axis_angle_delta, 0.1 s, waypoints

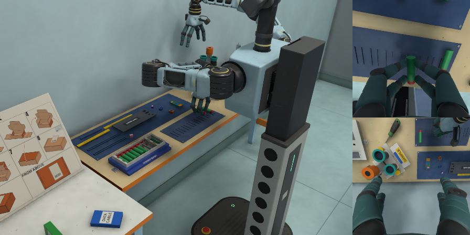R 511 -159 317, 0 0 -100, 0 100 0, 112, tips 19 -66 131, 19 66 131, -19 66 131, -19 -66 131. L 328 -10 53, 0 -2 -100, 15 -99 2, 12, tips 18 13 130, 19 -15 131, -19 -14 130, -19 14 130. Base. Camera -564 1216 901, 56 -66 -51, -75 -66 3

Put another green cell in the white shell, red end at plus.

right position: 0.0 0.1 0.0; rotation: -1.00 -0.07 -0.06 0.3
left position: 0.0 3.3 1.5; rotation: -0.13 0.06 0.99 16.4; gripper: 0.0; thumb: 0.0 -0.8 -0.3; index: 0.0 1.2 -0.5; middle: 0.0 1.2 -0.5; ring: 0.0 -1.1 -0.4
base: 0.0 0.0 0.0
